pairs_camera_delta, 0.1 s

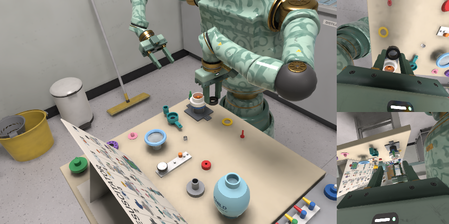R -13 -204 1149, 55 81 -21, 80 -44 40, 54. L 155 -52 976, 10 77 63, -86 38 -34, 37. Base. Camera 712, -10 -77 -63

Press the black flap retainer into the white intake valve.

R: position x=+0 y=+0 z=+0 rotation rx=-0.1 ry=+0.0 rz=+0.0 | L: position x=-33 y=-32 z=+39 rotation rx=+0.7 ry=-0.3 rz=-0.3 grip=-5 | base forward=+0 left=+0 turn_left=+0.0
